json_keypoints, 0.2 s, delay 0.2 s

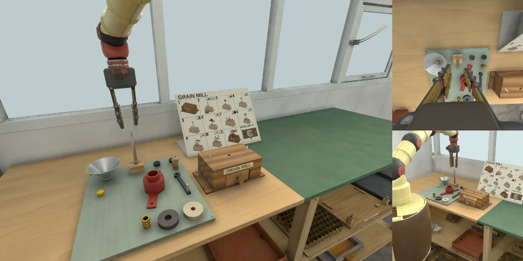R 853 -82 215, -1 0 -100, -35 -94 0, 34. Base. Camera 231 163 428, 68 -63 -38, -69 -73 -2
{"arm": {"points": [854.3, -82.3, 334.7, 862.7, -57.2, 214.6, 843.7, -107.8, 214.9]}, "base": [0.0, 0.0, 0.000]}

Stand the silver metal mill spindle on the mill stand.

{"arm": {"points": [851.9, -84.0, 294.5, 860.3, -58.9, 174.4, 841.3, -109.5, 174.7]}}
